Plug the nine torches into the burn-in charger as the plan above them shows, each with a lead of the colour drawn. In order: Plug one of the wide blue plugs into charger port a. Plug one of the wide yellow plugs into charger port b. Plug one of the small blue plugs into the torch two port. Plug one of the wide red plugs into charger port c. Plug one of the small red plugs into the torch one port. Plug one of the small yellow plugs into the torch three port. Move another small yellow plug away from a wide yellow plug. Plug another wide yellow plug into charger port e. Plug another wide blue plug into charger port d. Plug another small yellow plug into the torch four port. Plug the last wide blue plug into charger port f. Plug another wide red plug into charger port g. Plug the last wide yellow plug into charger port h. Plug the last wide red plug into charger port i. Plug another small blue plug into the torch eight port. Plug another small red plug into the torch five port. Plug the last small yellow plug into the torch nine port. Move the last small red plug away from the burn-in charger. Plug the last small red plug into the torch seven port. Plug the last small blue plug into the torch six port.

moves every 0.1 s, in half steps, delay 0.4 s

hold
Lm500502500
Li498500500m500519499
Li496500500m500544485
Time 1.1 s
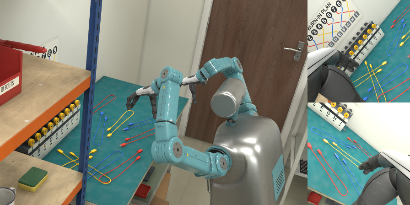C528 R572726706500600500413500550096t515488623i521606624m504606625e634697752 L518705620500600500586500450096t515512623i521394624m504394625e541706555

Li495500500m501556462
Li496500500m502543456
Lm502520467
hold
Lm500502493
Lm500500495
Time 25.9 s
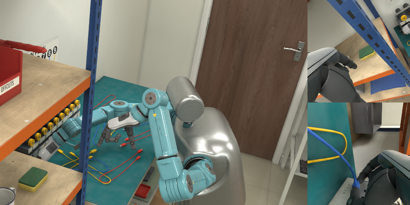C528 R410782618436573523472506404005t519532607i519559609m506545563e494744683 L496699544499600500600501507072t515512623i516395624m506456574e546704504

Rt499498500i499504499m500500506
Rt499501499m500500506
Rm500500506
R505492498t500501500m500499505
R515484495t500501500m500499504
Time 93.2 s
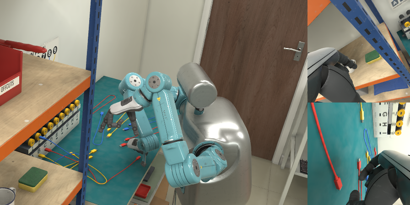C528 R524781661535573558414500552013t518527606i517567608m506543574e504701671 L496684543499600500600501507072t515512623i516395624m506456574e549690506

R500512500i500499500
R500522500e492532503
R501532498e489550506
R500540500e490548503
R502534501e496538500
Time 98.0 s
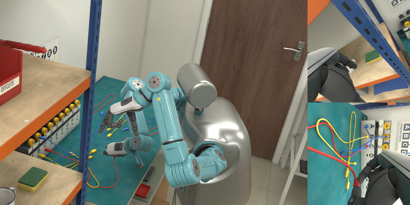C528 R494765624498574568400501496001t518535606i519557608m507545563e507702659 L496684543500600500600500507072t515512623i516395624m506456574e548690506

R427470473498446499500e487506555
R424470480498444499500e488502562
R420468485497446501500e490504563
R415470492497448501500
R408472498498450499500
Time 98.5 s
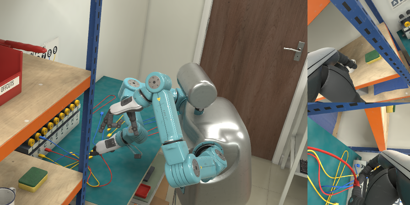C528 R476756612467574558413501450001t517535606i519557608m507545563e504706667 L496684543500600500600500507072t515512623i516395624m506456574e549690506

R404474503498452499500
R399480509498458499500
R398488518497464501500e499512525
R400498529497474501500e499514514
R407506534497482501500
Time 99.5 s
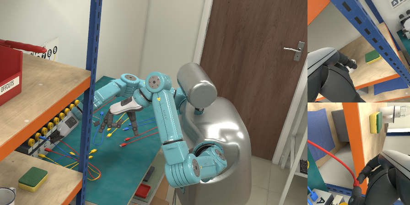C528 R428745612437575520471501404001t517535606i519557608m507545563e501711687 L496684543500600500600500507072t515512623i516395624m506456574e549690506

R495502502t502513493i502486491m500500499
Rt502509495i501490493
Rt502508496i501491494
hold
hold
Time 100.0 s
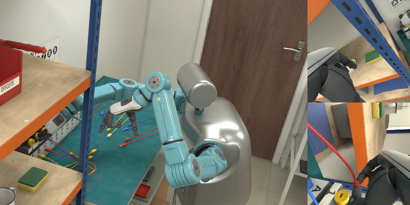C528 R416748616437575519472501404001t517535606i519557608m507545563e501714683 L496684543500600500600500507072t515512623i516395624m506456574e549690506

hold
R500510500500498500500
R500520500
R500532500502498501500
R500538500
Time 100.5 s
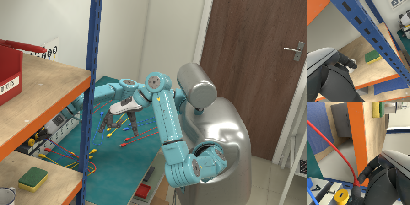C528 R416748616437575519472501404002t519534606i518557608m507545562e501714683 L496684543500600500600500507072t515512623i516395624m506456574e549690506

R496538500503498499500
R491530501
R483520504502500501500
R480512507
R480504507
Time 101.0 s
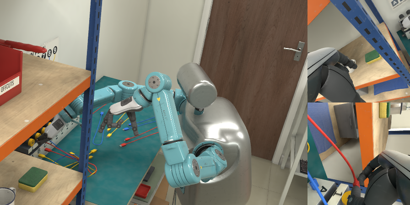C528 R416754616436575518474501404002t519534606i518557608m507545562e500718683 L496684543500600500600500507072t515512623i516395624m506456574e549690506

R485500505
R492500503
hold
Rt500511495i503489494m500500501
Rt500513493i503487492
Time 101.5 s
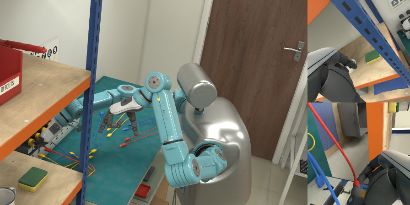C528 R412759617436574519474503403002t519534606i518557608m507545562e500721679 L496684543500600500600500507072t515512623i516395624m506456574e549690506

Rt500515492i501486490
Rt501514493i498487491
Rt502515492i501486490
Rt502516491i502484489
Rt503519489i503482487
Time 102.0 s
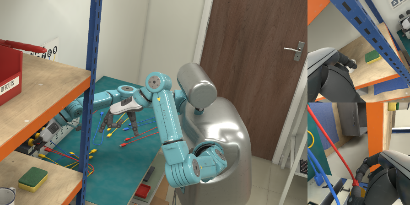C528 R411758618436574519474503403001t518534606i524556608m507545562e500721679 L496684543500600500600500507072t515512623i516395624m506456574e549690506

R499500504495500502500
R499500504485500505500
R499498504485500505500e498502527
R497500503
hold
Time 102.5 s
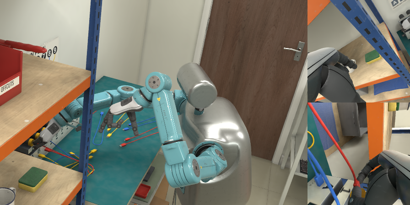C528 R411759618436574519474503403001t517535606i519557608m507545563e500721679 L496684543500600500600500507072t515512623i516395624m506456574e549690506

R496500505
hold
R493500506
R491502505
R491502507
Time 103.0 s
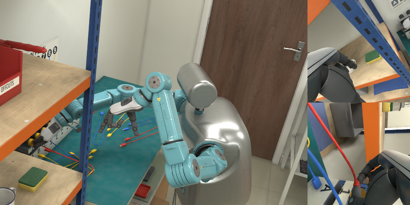C528 R411759617434574513474494403002t518535606i519557608m507545563e500722683 L496684543500600500600500507072t515512623i516395624m506456574e549690506

R491502507
R488504508
hold
hold
hold
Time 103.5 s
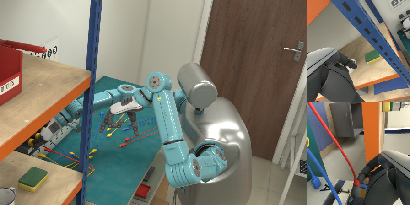C528 R411758617434574513475494403002t518534606i519557608m507545563e500722682 L496684543499600500600501507072t515512623i516395624m506456574e549690506

R487504510
hold
R487504510
hold
hold
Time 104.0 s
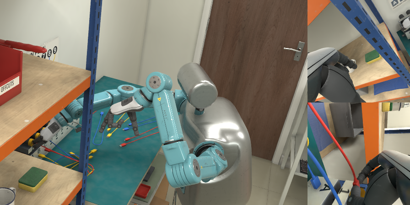C528 R411758618434574513475494403002t519534606i519557608m507545563e500722682 L496684543499600500600501507072t515512623i516395624m506456574e549690506

R487504510507502499500
R485504511514502497500
hold
hold
hold
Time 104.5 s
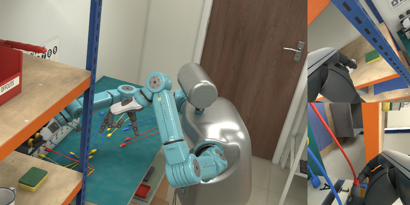C528 R410758618434574513475494403002t519534606i519557608m507545563e500722682 L496684543499600500600501507072t515512623i516395624m506456574e549690506

hold
hold
hold
R492504510
R490504509
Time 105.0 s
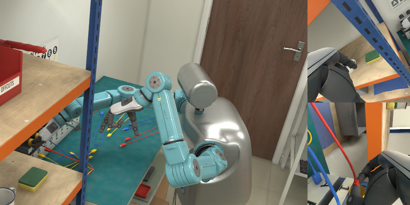C528 R410758618435574517474500403002t520534606i519557608m507545563e500721678 L496684543499600500600501507072t515512623i516395624m506456574e549690506

hold
hold
R496504509
R501504507t500515492i502486491
Rt500505497i501494497
R500504504501500498500t500499500i500500499
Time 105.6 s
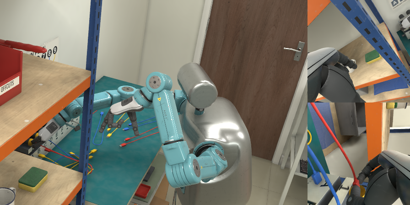C528 R409758618435574517474500403002t520534606i519557608m507545563e501721678 L496684543499600500600501507072t515512623i516395624m506456574e549690506

R500504504t500498500i499501500
Rt500497500i499502500
Rt501497500i500502500
Rt500495501i500506500m500499502
Rt499497501i499506500m500499505
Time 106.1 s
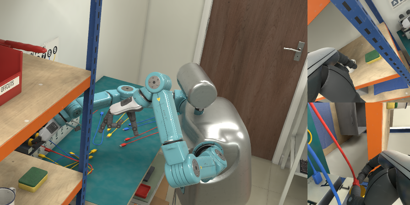C528 R410759618435574518474500403002t519535606i519558608m507545563e500721679 L496684543500600500600500507072t515512623i516395624m506456574e549690506

Rt498496501m500500506
Rt498497501i499501500m500500506
R501500503t498497501m500500506
R506492502t498497501m500499505
R513484499
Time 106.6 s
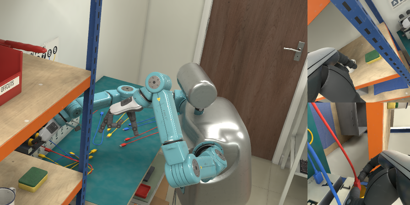C528 R410759619435574518474501403008t520531606i519564608m507544565e500721679 L496684543500600500600500507072t515512623i516395624m506456574e549690506

R530476490t499497500
R544474487t501501500m500500501
R554480494
R556488505500504500500t501499500i500502500e502478548
R557494519499514497500
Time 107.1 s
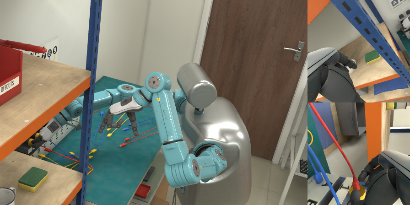C528 R411757619436574518474501403011t517528607i518565608m507544573e500720681 L496684543500600500600500507072t515512623i516395624m506456574e549690506

R556496527499526493500
R555498530497538490500
R552496532497548492500
R548498532495554491500
R543500532493558491500e500484489
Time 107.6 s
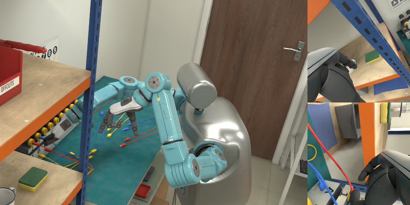C528 R423753618436574519472501404012t517528607i518566608m507544574e501715692 L496684543500600500600500507072t515512623i516395624m506456574e549690506

R538500530491560490500e499484480
R536500529493560491500
R536504529492560493500
R535506527490560494500
R533510526489560496500
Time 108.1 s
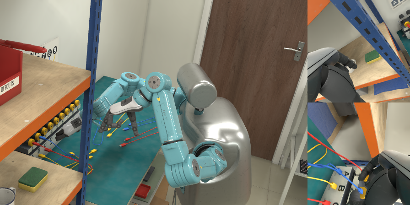C528 R439753629455580540433500426014t517527607i518567608m507544574e502711695 L496684543500600500600500507072t515512623i516395624m506456574e549690506

R532514528491560496500
R532520528491560496500e498508482
R530524527490560498500e500500485
R530528527489558500500e501486487
R528534526488558502500e502480490
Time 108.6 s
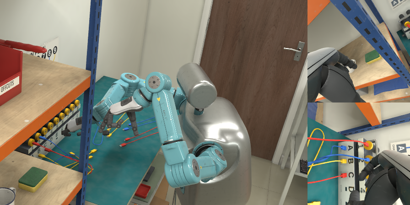C528 R448753636483586549406500467014t517527607i518567608m507544574e501711690 L496684543500600500600500507072t515512623i516395624m506456574e549690506

R526540526490558504500e502484490
R527548524491556505500e502492490
R525556519492548503500e500500489
R522560515492540503500e499512493
R518562514495528502500e496524499
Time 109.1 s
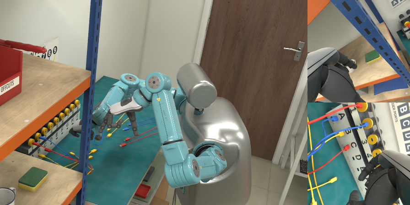C528 R457760643509590542402500520014t517527607i518567608m507544574e501710687 L496684543500600500600500507072t515512623i516395624m506456574e549690506

R517558511497516501500
R512544507
R509530506
hold
R502506501
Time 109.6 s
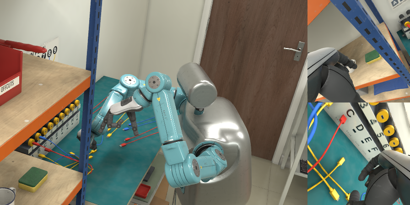C528 R465776648521594527421500562014t517527607i518567608m507544574e501711685 L496684543500600500600500507072t515512623i516395624m506456574e549690506

hold
hold
hold
R501510498t500502499i500498499
R501522498t501507497i501494497m500500498
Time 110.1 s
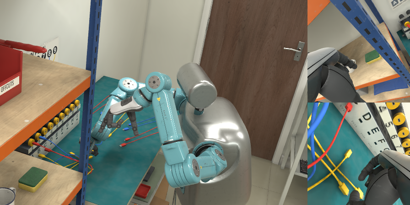C528 R467783650522594526423500564014t517527607i518567608m507544574e500715686 L496684543500600500600500507072t515512623i516395624m506456574e549690506

R501534498t500502499i500498499m499500500
R503538499500498500500t501507498i501494498m500500498
R502534501t500499502i500501502m500500501
R500524500t500501500i500498500
Rt499497502i499503502
hold
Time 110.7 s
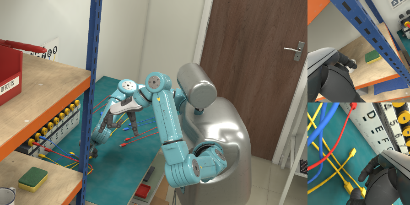C528 R467787649522594526423500564007t518531605i518563606m506544573e500718685 L496684543500600500600500507072t515512623i516395624m506456574e549690506

Rt500502501i500499501
Rt500505500i500496501
hold
Ri500495500
Rt500502500i501495500
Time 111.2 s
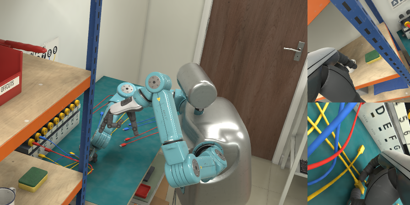C528 R467792649522594527422500563008t517531606i518563607m507543574e500721685 L496684543500600500600500507072t515512623i516395624m506456574e549690506

Rt501501498i501496498
Rt501509494i502489494m500500498
Rt502517489i503483489m500500497
R500502500t502515492i503486492m500500497
Rt501511494i502488494m500500497
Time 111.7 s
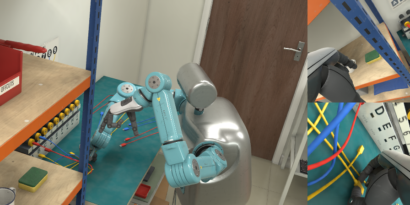C528 R467792649522594527422500563001t517535607i518559608m507544574e500721685 L496684543500600500600500507072t515512623i516395624m506456574e549690506

Rt501514493i502486492m500500497
Rt501516491i503484491m500500497
Rt502518489i504483489m500500497
Rt502520488i502481487m500500497
Ri503481487m500500497
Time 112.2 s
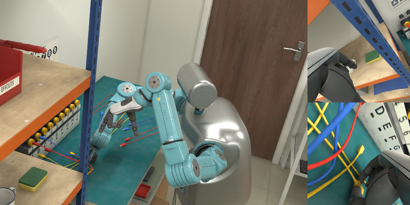C528 R467792649522594526422500563001t518535606i518558608m507544571e500721685 L496684543500600500600500507072t515512623i516395624m506456574e549690506

Rm500500497
hold
hold
R502492501m500501498
R500480500
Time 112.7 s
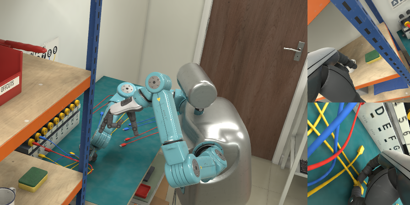C528 R467792649522594527422500563001t518535606i519558608m507544566e500721685 L496684543500600500600500507072t515512623i516395624m506456574e549690506

R496462500t503519489i504482488
R493448497500498500500t502515492i503485491m500501499e501466503
R491444496500490500500t501511495i502489494m500501499e502462505
R487444495500478500500t501510495i502490494e503460508
R487446495503466499500
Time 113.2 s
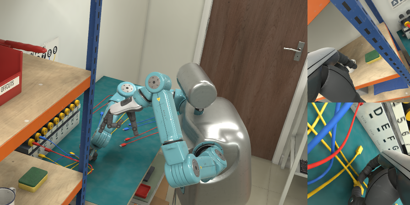C528 R467790649522594527422500563001t517535606i519558608m507544563e500720685 L496684543500600500600500507072t515512623i516395624m506456574e549690506

R488446493503454499500m500500501
R486448492501446498500
R487450495500440500500t501511494i502489493
R487454495500438500500t502513493i503487492e515462549
R485458494501436498500t502515492i503486491
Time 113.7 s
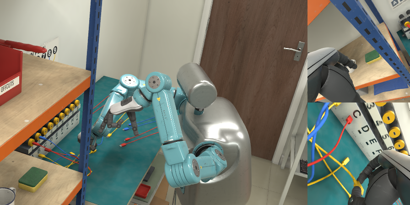C528 R464776648518594530414500551002t518535607i518557608m507546562e501710687 L496684543500600500600500507072t515512623i516395624m506456574e549690506

R481462493503436499500t502517490i504484489
R479464494502436501500t502519489i504482488
R475468492500434500500t503520487i505481486
R473474491500434500500e516496545
R467480491502436501500
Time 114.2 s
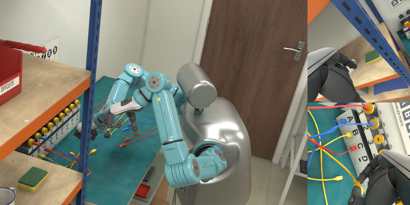C528 R460764647502593536400500504002t518535607i518557608m507546563e504701699 L496684543500600500600500507072t515512623i516395624m506456574e548690506

R463486490502436501500
R458496487500436500500
R453502488499438502500
R451508489501442503500
R450510491501448503500
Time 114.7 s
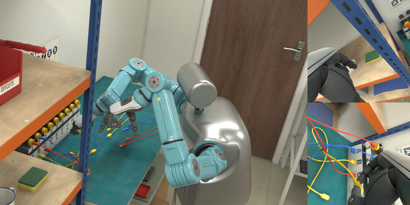C528 R452755644479593531419501442001t518535607i518557608m507546563e508699711 L496684543499600500600501507072t515512623i516395624m506456574e549690506

R447512492499460502500
R446512496499472502500
R446512500502484501500
R448512507502494501500e485514462
R458510509
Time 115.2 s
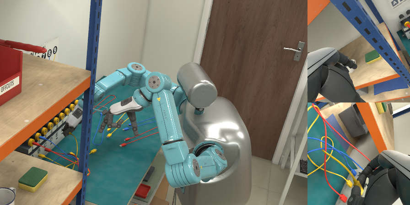C528 R439756640465592516460501408001t519535607i518557608m507546563e507707712 L496684543500600500600500507072t515512623i516395624m506456574e549690506

R470508510
R485504505
Rt501517489i504484489
Rt500513492i503487492m500500499
Rt500510495i502490495
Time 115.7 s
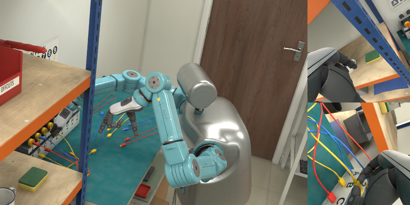C528 R426759640463592512473501404001t519535607i518557608m507546563e503713704 L496684543500600500600500507072t515512623i516395624m506456574e549690506

hold
R497500501499498502500i502490494
R494500504497496501500
R489500506496494500500
R486500507496494500500
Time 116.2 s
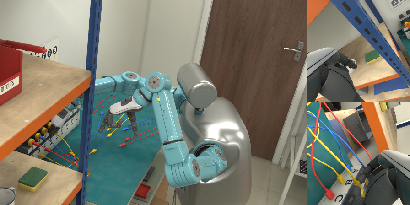C528 R424759641463592512473501404002t518535607i518557608m507546562e503714702 L496684543500600500600500507072t515512623i516395624m506456574e549690506

R487502506497496501500
R488500504
R490500503
hold
Rt500512493i502488493m500500501
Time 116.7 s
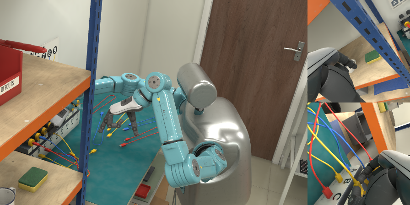C528 R422759642462592509476499403002t518535607i518557609m507546562e502716702 L496684543500600500600500507072t515512623i516395624m506456574e549690506

Rt500514492i503486492
Rt500516491i503485490
R497498503502500501500t501519489i504482488
R497498503508500497500t501520487i504481486
R496500500515500495500
